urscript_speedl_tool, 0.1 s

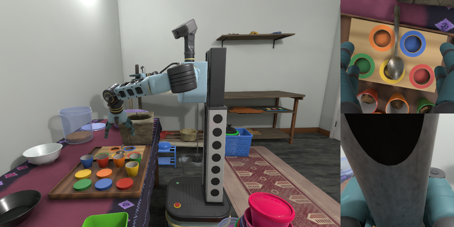R -335 30 1458, -96 5 -26, -26 0 97, 0, tips 19 12 115, 19 -17 84, -19 -20 80, -19 10 103. L -254 276 815, -8 91 42, 98 0 18, 111, tips 19 63 132, 19 -64 132, -19 -64 132, -19 64 132. Base. Camera 1106, 0 22 97, 100 2 0

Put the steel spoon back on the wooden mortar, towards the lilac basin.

speedl(in_tool([0.000, 0.000, 0.000, 0.00, 0.00, 0.00]), a=5) # right
rq_move(255) # right
set_thumb([0.000, 0.000, 0.000]) # right
set_index([0.000, 0.000, 0.000]) # right
set_middle([0.000, 0.000, 0.000]) # right
set_ring([0.000, 0.000, 0.000]) # right
speedl(in_tool([0.000, 0.000, 0.000, 0.00, 0.00, 0.00]), a=5) # left
rq_move(4) # left
set_thumb([0.000, -0.050, -0.001]) # left
set_index([0.000, 0.063, -0.003]) # left
set_middle([0.000, 0.054, 0.004]) # left
set_ring([0.000, -0.054, -0.006]) # left
set_base([0.000, 0.000, 0.00])
